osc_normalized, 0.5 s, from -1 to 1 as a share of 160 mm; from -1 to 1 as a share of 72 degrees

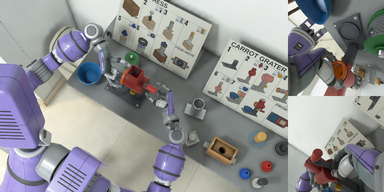R 489 -191 163, 1 100 0, 100 -1 3, 22, tips 14 28 124, 24 64 125, 6 66 125, -10 43 56. L 490 -71 162, 0 -100 0, 78 0 63, 70, tips 15 -5 124, 23 -90 126, 6 -91 125, -10 -40 66. Base. Camera 85 -427 1369, 29 19 -94, 52 -85 -1

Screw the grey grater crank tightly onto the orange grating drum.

[0.004, 0.009, 0.004, -0.003, 0.539, 0.001, 0.84, 0.005, -0.004, 0.008, -0.001, -0.009, -0.005, 0.000, 0.000, 0.000, 0.000, 0.000, 0.000, 0.001, 0.003, 0.000, -0.002, -0.571, 0.001, -0.10, 0.005, -0.132, -0.012, 0.000, 0.054, 0.000, -0.002, 0.084, -0.006, 0.000, 0.000, -0.027, 0.000, 0.000, 0.000]
